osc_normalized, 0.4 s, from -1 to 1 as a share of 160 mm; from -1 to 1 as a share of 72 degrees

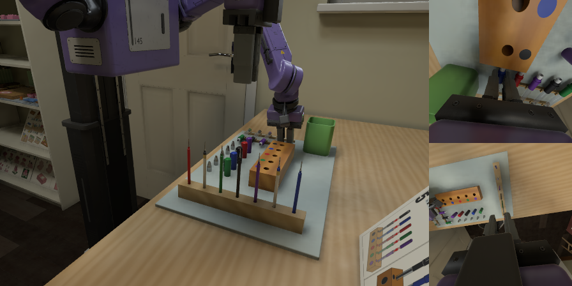R 498 -262 272, 0 0 -100, -3 -100 0, 20. L 533 88 27, 8 25 -96, -100 4 -7, 14. Base. Camera 630 -701 333, -36 86 -37, 92 39 2

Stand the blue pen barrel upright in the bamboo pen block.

[0.000, 0.000, 0.000, 0.000, 0.000, 0.000, 0.57, -0.037, -0.018, 0.213, -0.059, -0.030, 0.041, 1.00, 0.000, 0.000, 0.000]
